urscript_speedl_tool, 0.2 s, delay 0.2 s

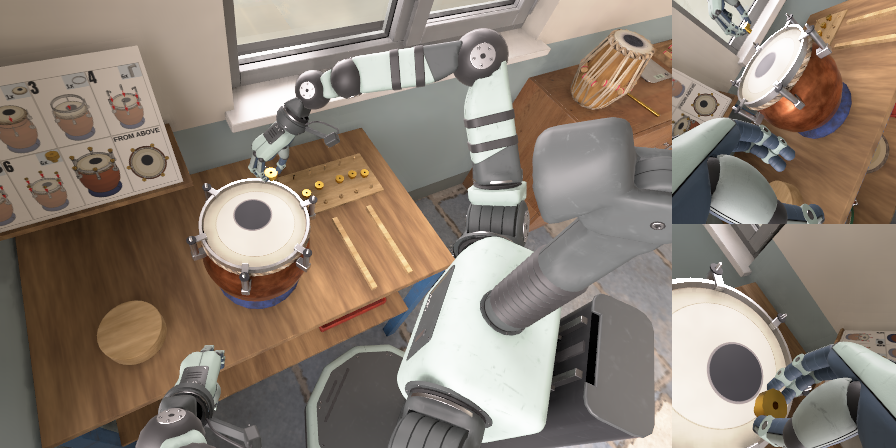R -53 670 556, 0 100 0, -85 0 -53, 20, tips 12 23 104, 20 55 105, 4 56 105, -8 36 47. L -105 689 131, 3 100 0, 9 0 -100, 43, tips 13 -12 105, 20 -67 105, 5 -67 105, -8 -34 55. Base. Camera 1012, 11 83 54, 99 -13 0

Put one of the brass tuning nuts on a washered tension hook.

speedl(in_tool([0.186, 0.192, 0.010, -0.01, 0.02, -0.23]), a=5) # right
rq_move(240) # right
set_thumb([0.000, 0.000, 0.000]) # right
set_index([0.000, 0.000, 0.000]) # right
set_middle([0.000, 0.000, 0.000]) # right
set_ring([0.000, 0.000, 0.000]) # right
speedl(in_tool([-0.002, 0.003, 0.001, 0.00, 0.00, 0.00]), a=5) # left
rq_move(119) # left
set_thumb([0.000, 0.000, 0.000]) # left
set_index([0.000, 0.000, 0.000]) # left
set_middle([0.000, 0.000, 0.000]) # left
set_ring([0.000, 0.000, 0.000]) # left
set_base([0.000, 0.000, 0.00])
